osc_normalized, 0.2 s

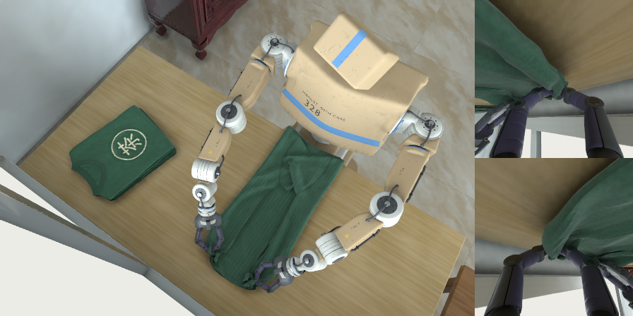R 697 -97 814, 56 46 -69, -66 75 -4, 2, tips 0 -11 144, 0 8 144. L 689 98 819, 55 -46 -70, 67 74 4, 1, tips 0 11 144, 0 -7 144. Base. Camera 818 91 2117, -33 -22 -92, -57 82 1

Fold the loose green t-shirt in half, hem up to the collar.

[-0.058, -0.013, 0.156, -0.079, -0.057, 0.081, 1.00, 0.000, 0.000, 0.000, 0.000, 0.000, 0.000, -0.034, -0.005, 0.143, 0.075, -0.057, -0.071, 1.00, 0.000, 0.000, 0.000, 0.000, 0.000, 0.000, 0.000, 0.000, 0.000]
